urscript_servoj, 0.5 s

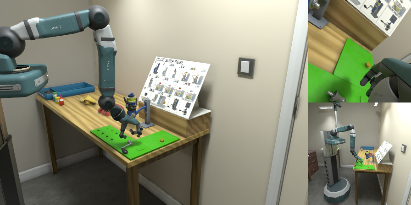R joints -12 69 114 -41 1, 509 111 858, 0 1 -100, 98 19 1, 34, tips 17 14 110, 15 83 118, 6 44 75. Torso joints 852. Base. Camera 419 -990 1391, 17 94 -30, 98 -18 0
servoj([-0.2070, 1.2055, 1.9955, -0.7122, 0.0173])
rq_move(164)
set_thumb([0.017, 0.014, 0.110])
set_index([0.015, 0.083, 0.118])
set_middle([0.006, 0.044, 0.075])
set_torso([0.852])
set_base([0.000, 0.000, 0.0000])

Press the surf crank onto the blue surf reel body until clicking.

servoj([-0.2203, 1.2239, 1.9640, -0.6937, 0.0210])
rq_move(207)
set_thumb([0.017, 0.024, 0.107])
set_index([0.016, 0.069, 0.108])
set_base([0.000, 0.000, -0.0001])
